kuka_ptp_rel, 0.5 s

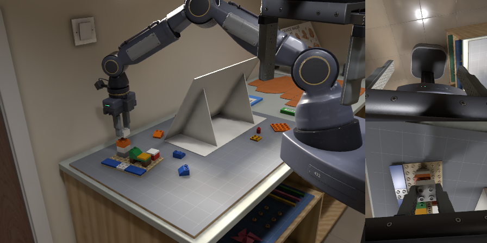R joints 53 48 6 58 -20 60 21, 411 -651 107, 0 0 -100, -90 -44 0, 30. L joints -31 28 -1 68 -17 94 30, 469 71 454, 0 0 -100, 0 -100 0, 110. Torso joints 574. Base. Camera 812 327 577, -50 -77 -39, -83 56 -3

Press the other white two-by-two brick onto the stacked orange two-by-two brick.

R: PTP_REL {A1 -0.42, A2 0.87, A3 -0.20, A4 -0.06, A5 -0.04, A6 -1.01, A7 0.95}
R: GRIP(0.2)
L: PTP_REL {A1 0.02, A2 0.04, A3 0.00, A4 -0.05, A5 0.00, A6 0.01, A7 -0.02}
